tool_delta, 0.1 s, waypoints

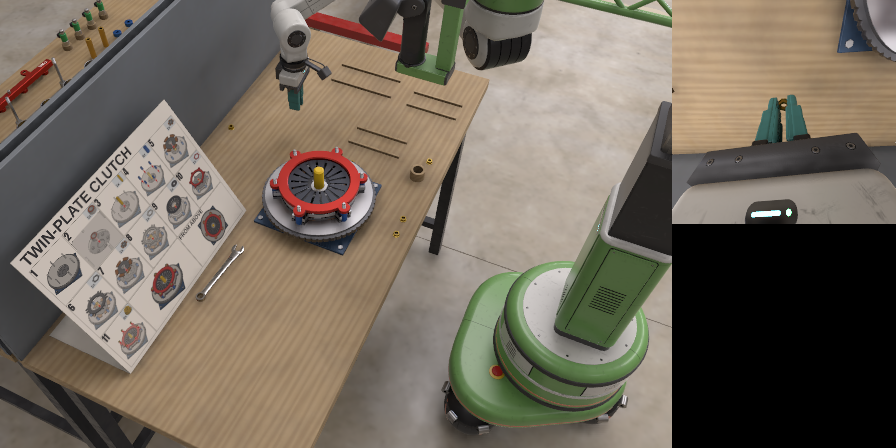R -103 1151 1312, -1 100 0, -30 0 -95, 12. Base. Camera 1250, 0 79 62, 100 0 0

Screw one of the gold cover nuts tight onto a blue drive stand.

R532595476500500455488 B500500500
